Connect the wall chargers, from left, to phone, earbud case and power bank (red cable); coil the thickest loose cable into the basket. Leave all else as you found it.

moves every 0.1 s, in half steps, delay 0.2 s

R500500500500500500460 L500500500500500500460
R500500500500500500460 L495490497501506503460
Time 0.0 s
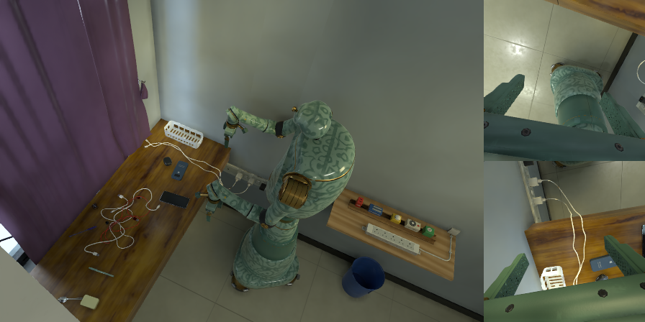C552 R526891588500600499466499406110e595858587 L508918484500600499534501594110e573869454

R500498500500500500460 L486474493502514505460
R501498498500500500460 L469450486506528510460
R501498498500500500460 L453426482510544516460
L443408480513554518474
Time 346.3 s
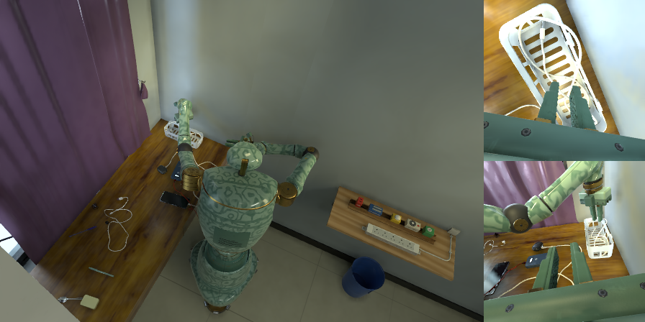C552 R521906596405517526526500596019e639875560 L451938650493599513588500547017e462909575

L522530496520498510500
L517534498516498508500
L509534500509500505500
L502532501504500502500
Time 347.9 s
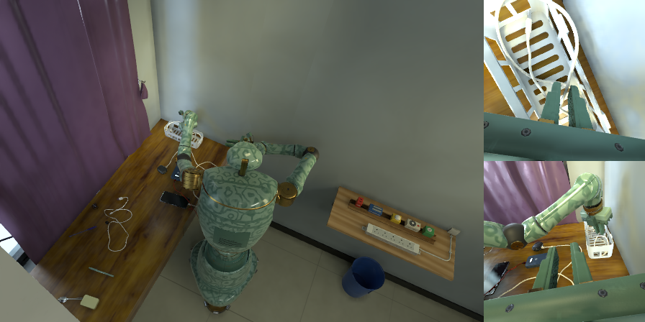C552 R521906596405517526526500596019e639875560 L456952651485595527588500548009e461922567

hold
L500498500500500500497
hold
hold
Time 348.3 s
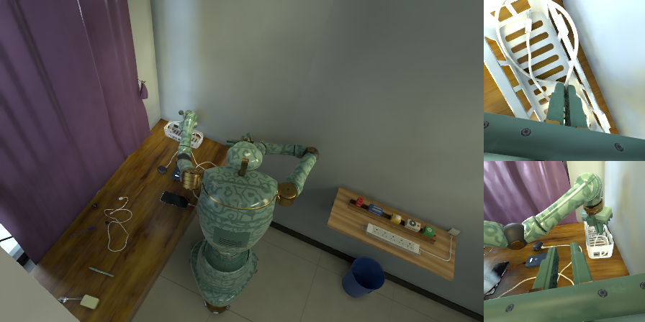C552 R521906596405517526526500596019e639875560 L456952651485595527588500548003e461922567

L499500497500500500505
hold
hold
L500498500
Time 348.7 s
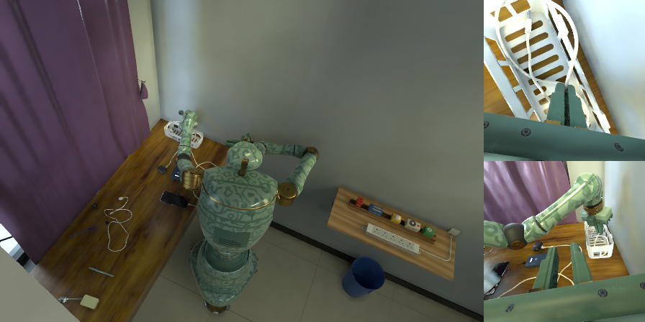C552 R521906596405517526526500596019e639875560 L456952651485595527588500548003e461922567

hold
hold
hold
L501498494498490499500
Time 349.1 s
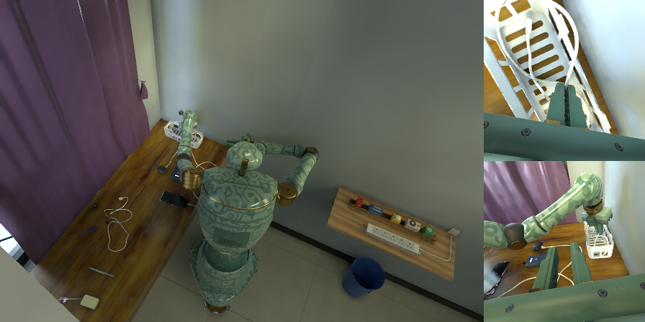C552 R521906596405517526526500596019e639875560 L456952651485595527588500548003e461922567

L502498487496478498500
L504502484492466494500
L503506481488460492500
L503514486487472491500
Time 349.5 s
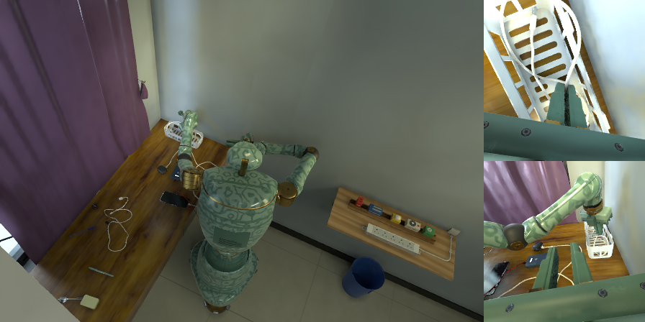C552 R521906596405517526526500596019e639875560 L456952649484596523582500558003e464922568

L502522492488486489500
L501526498489494487500
L500526500489498487500
L500518500491500491500
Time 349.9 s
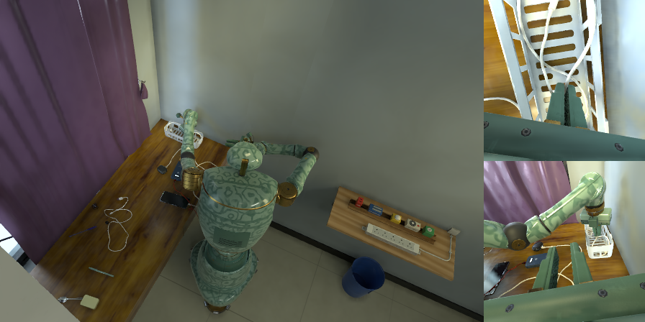C552 R521906596405517526526500596019e639875560 L457956647488599511570500572003e466918571

L501512498495500493500
hold
hold
hold
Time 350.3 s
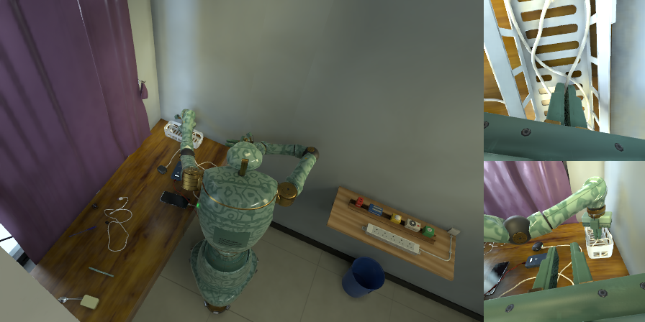C552 R521906596405517526526500596019e639875560 L457960647495600505569500572003e466915573

hold
hold
L500500500
L500500500500500500510
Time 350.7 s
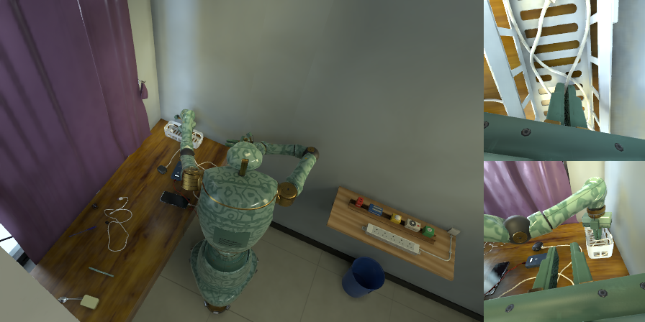C552 R521906596405517526526500596019e639875560 L457960647495600505569500572003e466915573

hold
hold
hold
hold
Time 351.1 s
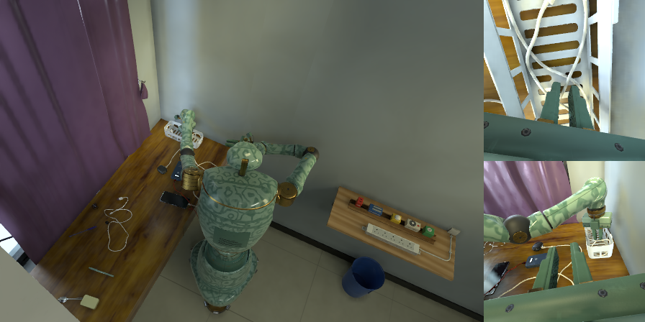C552 R521906596405517526526500596019e639875560 L457961647495600505569500572013e466915573

hold
L498492499
L496484500501500503500
L494472504503500504500
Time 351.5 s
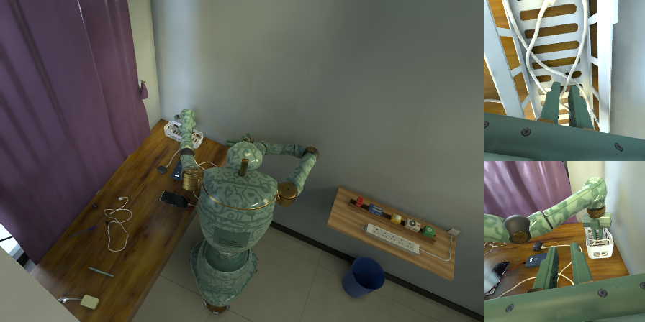C552 R521906596405517526526500596019e639875560 L457960647495600505569500572013e466915573

L491462504503500504500
L490450502504502505500
L492442498508504506500e498500499
Re500500500 L494436495509504509500
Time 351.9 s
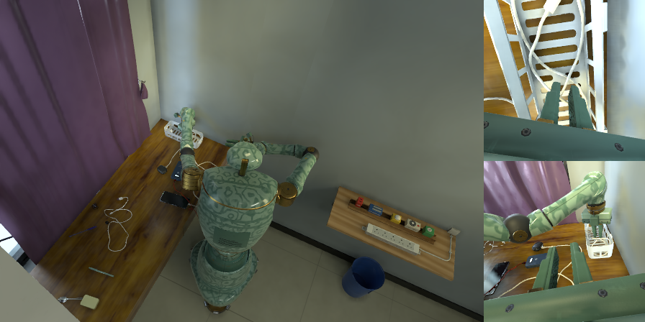C552 R521906596405517526526500596019e639875560 L455954648493599507570500572013e466914574

L495430488510504512500
L496428478515508514500
L494428463518510518517
L493428447521512520500
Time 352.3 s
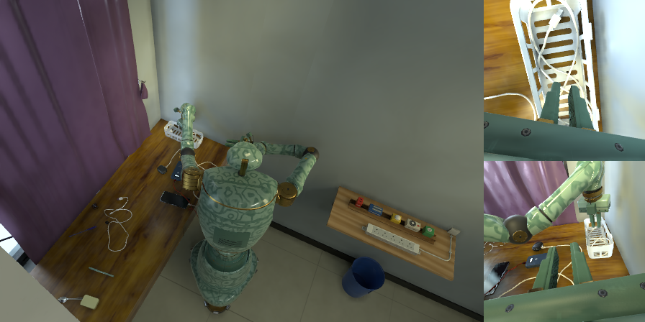C552 R521906596405517526526500596019e639875560 L453937645484597517573499568013e468917572

L495430439525514522500e550548467
L495432435527512523500e557542468
L495438439523510521500e552530473
Re500500500 L497452453517508515500e539518482
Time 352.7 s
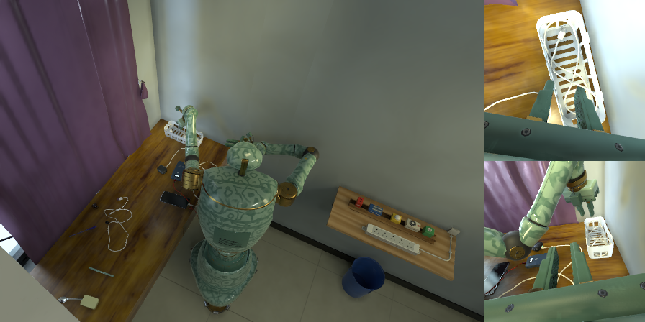C552 R521906596405517526526500597019e639875560 L453924635474590535579499562030e478927565

Re500500500 L498470470511506510500e524510488
Re500500500 L498486486505504507500e513504496
Re500498500 L500494496501500503500e505500498
Re500498500 Le502498501
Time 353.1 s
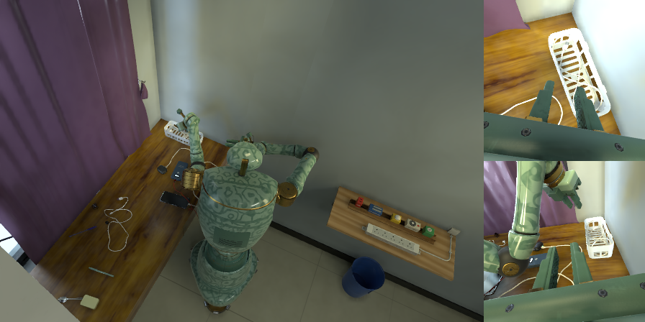C552 R521906596405517526526500597019e639875560 L452915626468582547582499557030e484930562

Re500500500
Re500500500
Re500500500
Re500500500
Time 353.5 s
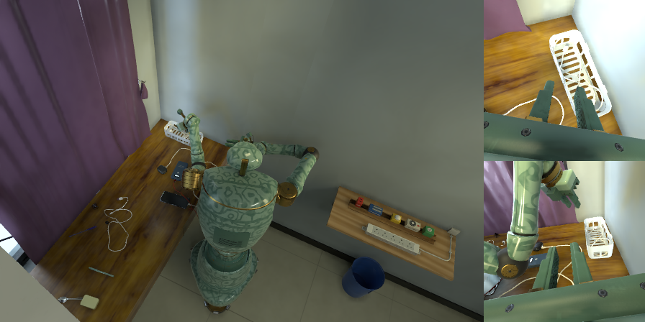C552 R521906596405517526526500596019e639875560 L452915626467582547582500557030e484930562

Re500500500
hold
hold
hold
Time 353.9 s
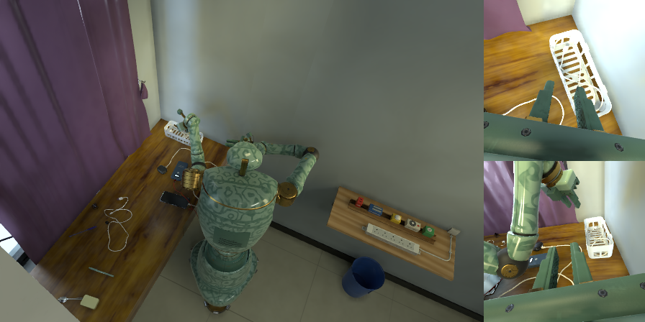C552 R521906596405517526526500596019e639875560 L452915626467582547582500557030e484930562

hold
hold
hold
hold
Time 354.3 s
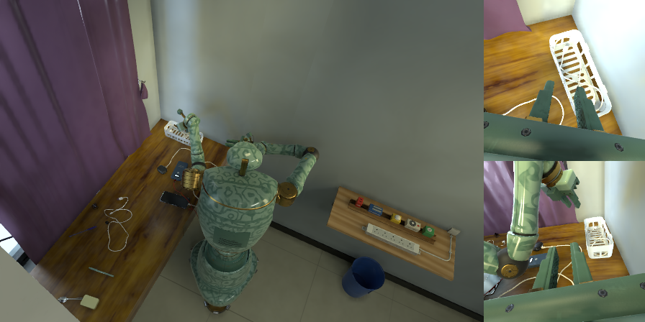C552 R521906596405517526526500596019e639875560 L452915626467582547582500557030e484930562

hold
hold
hold
hold
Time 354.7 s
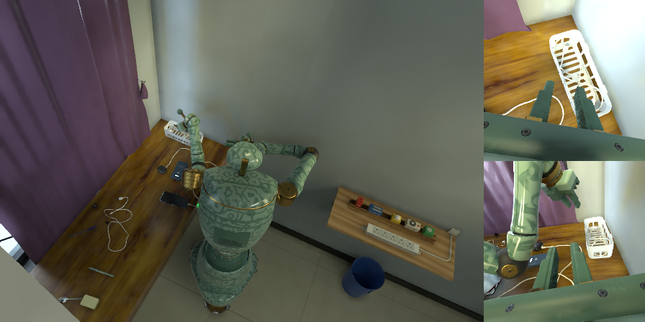C552 R521906596405517526526500596019e639875560 L452915626467582547582500557030e484930562

hold
hold
hold
hold
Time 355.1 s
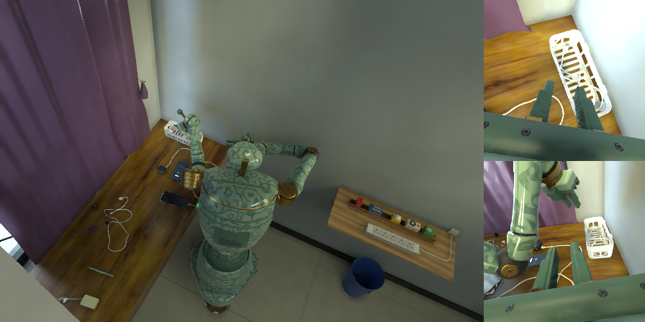C552 R521906596405517526526500596019e639875560 L452915626467582547582500557030e484930562

done
